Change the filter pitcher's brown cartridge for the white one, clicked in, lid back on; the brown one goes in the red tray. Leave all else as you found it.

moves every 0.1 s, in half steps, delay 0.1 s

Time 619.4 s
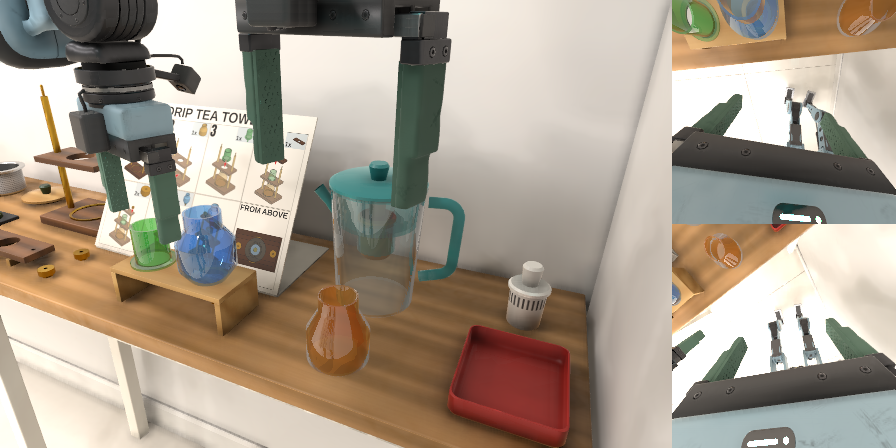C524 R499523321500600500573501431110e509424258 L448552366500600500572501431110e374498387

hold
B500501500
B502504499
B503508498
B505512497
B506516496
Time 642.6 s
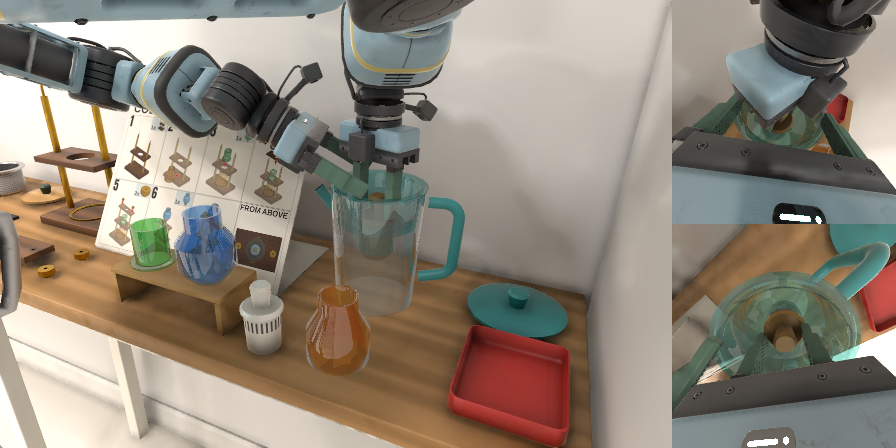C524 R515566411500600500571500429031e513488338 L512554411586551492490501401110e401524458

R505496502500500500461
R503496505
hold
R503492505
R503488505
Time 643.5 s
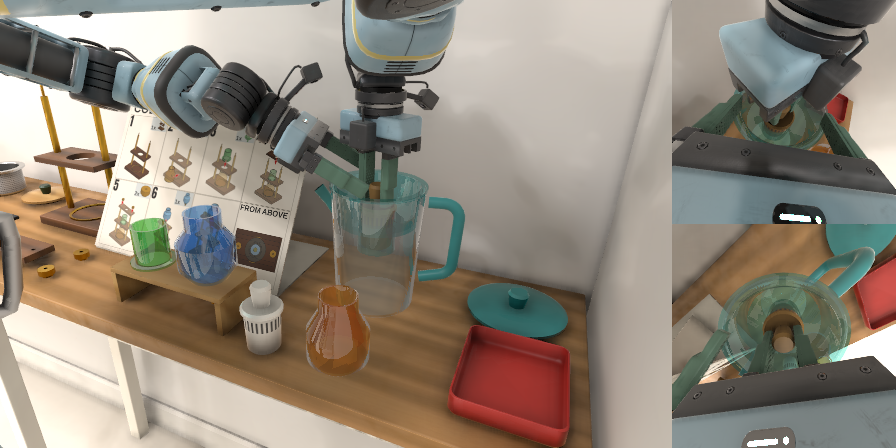C524 R515559411500600500571500429027e514484337 L512554411586551492490501400110e401524458

R505418502e500448491
R505406502500502500500 L498544501e507496501
R510402497500504500500 L498532501
R517410489500508500500 L498518501
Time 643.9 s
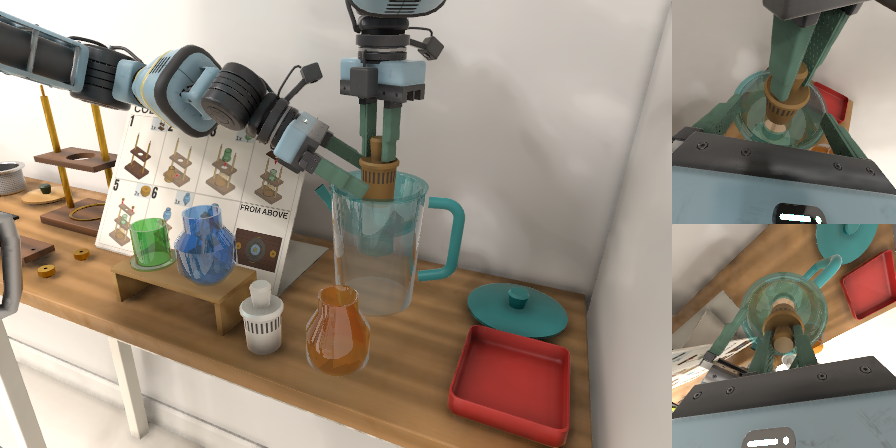C524 R516539411500600500570500428027e513473335 L512554412585552492490501401110e401523458

R531434470500510500500 L494494501500500513500
R547458452500512500500 L488468502499500516500
R560480434500512500500 L477450499501502520500
R567498426500512500500 L463454490502502526493
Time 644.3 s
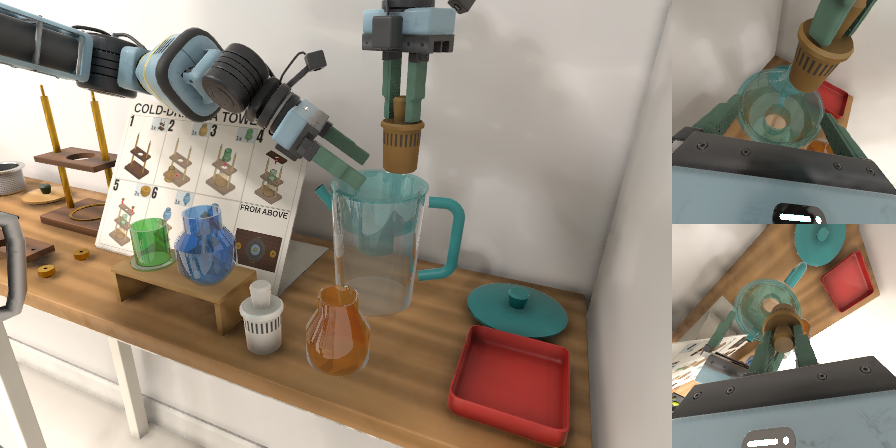C524 R525528401500600501563500422027e518468324 L509547412579560492490500401110e403515461

R567522426498512501500e527506436 L450476474503502532500
R560540434498512501500e523514445 L444492459503502535488
R551562446500512500500e520526457 L440504443502502538500
R542580455500512500500e519536467 L439512433504504537491
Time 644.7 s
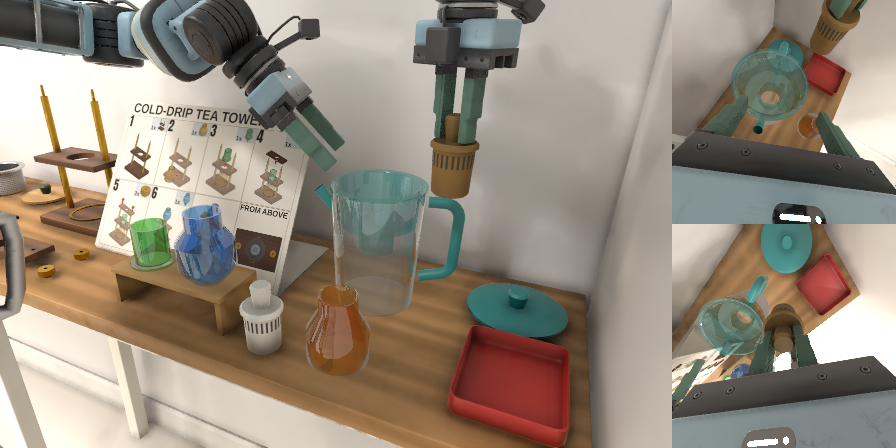C524 R538536387500600501556500417027e523471311 L497544404562578493488500401095e408505460

R538594460498512501500e516544475 L437520429504504538500
R536598461498512501500e514548479 L438526431504504538492
R535596463500512500500e510544481 L443530435504504537500
R532594463500512500500 L447542442504502537491
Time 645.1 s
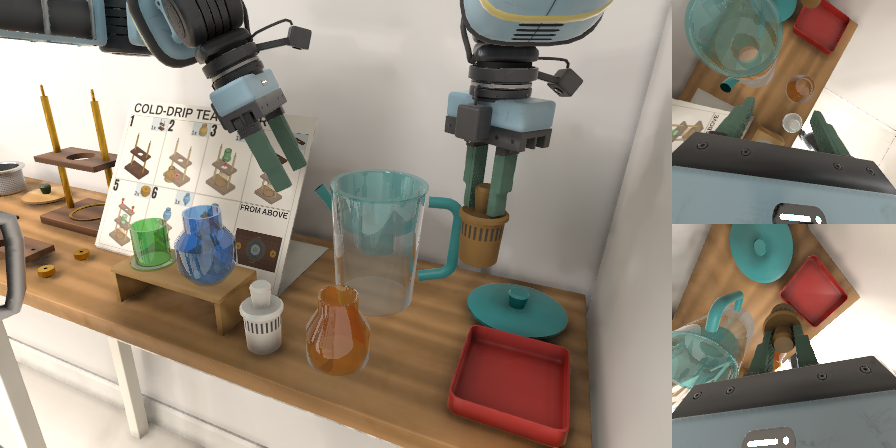C524 R546556378500600500548500412027e526480307 L484548389538592494485500401078e418502454

R526584468500510500500 L456558455506502537500
R522564477500508500500 L467568468505504536494e537518462
R513540486500506500500 L479574482504504534500
R506520494 L488572495504502529497
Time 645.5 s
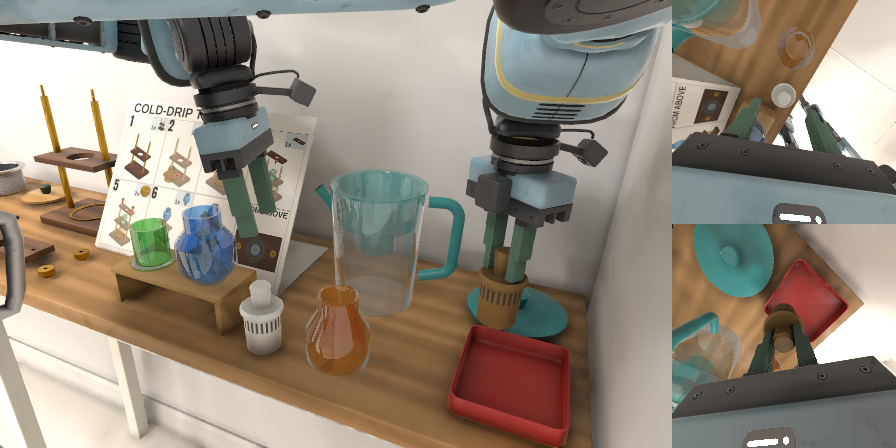C524 R551571373499600500542500409027e527488305 L476562382512599498483500401063e426506446

L493554499502502521500
R498504501 L496536500500502513500
L497516499501502506500
L498506501501500502500
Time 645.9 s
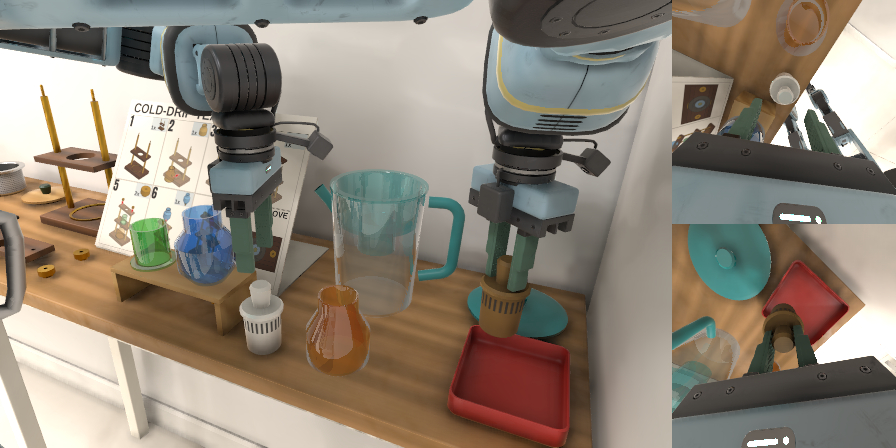C524 R551572373500600500542500409027e527489305 L475571382500600500482500402060e429510442

hold
hold
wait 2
R501510497 L501512497500500500496
R500522496 L503524496500500500492
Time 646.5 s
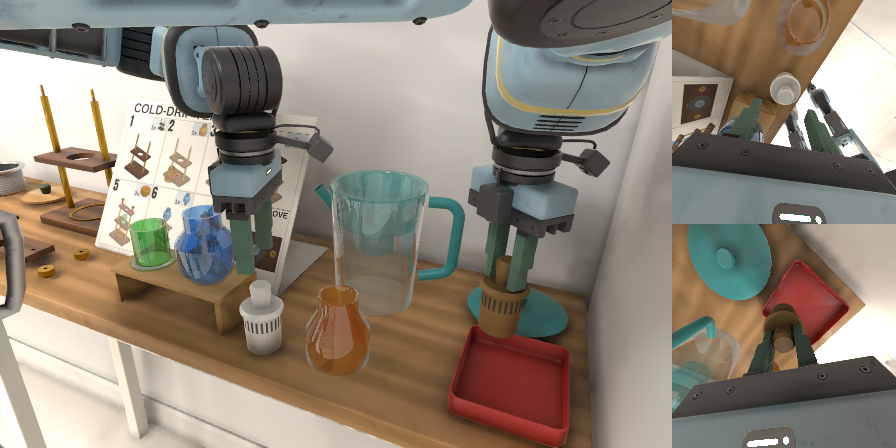C524 R551572372500600500542500409027e527489305 L475572382500600500482500402056e429510442

R499540494499500498500 L504540498
R500548496 L504550498
R500548496 L502554499
R501536497 L502546499
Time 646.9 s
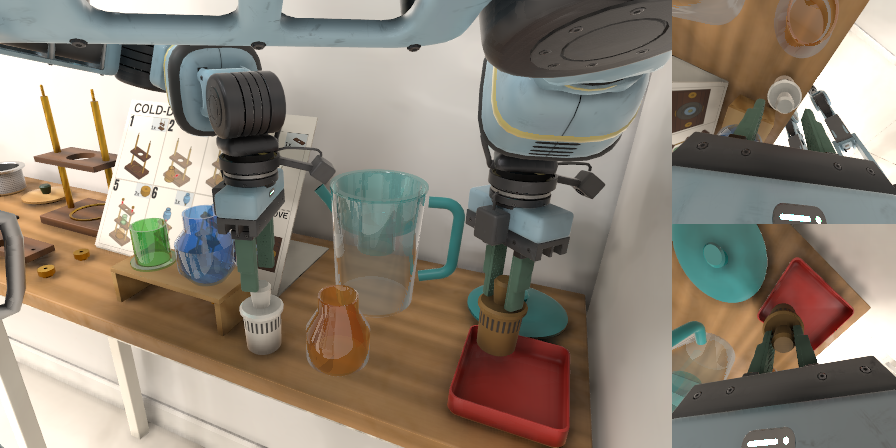C524 R551581372500600500542500409027e527494306 L476580381500600500482500402052e428516440

R500524500 L500532500500498500500
R500512500 L499518498
L500508500
R499504498
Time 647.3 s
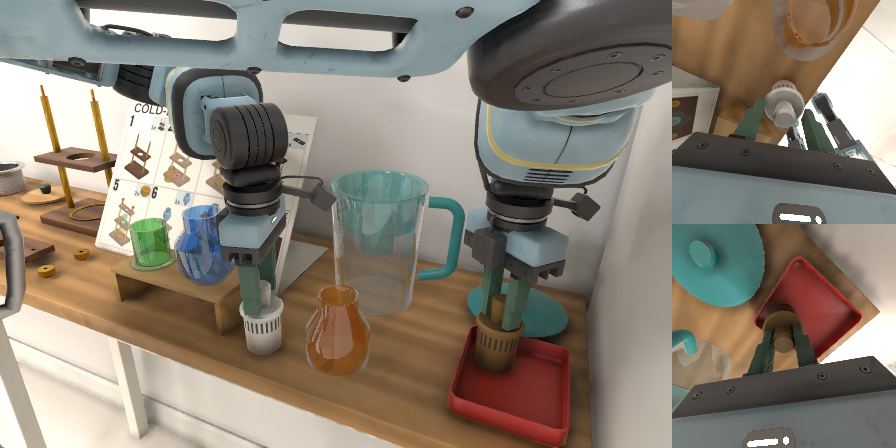C524 R551585371500600500542500409027e527496307 L476586381500600500483500401052e428519439

hold
R499506498498500501525 L500500500500500500460
L500500500500500500460
R500502500500500500500 L500500500500500500460
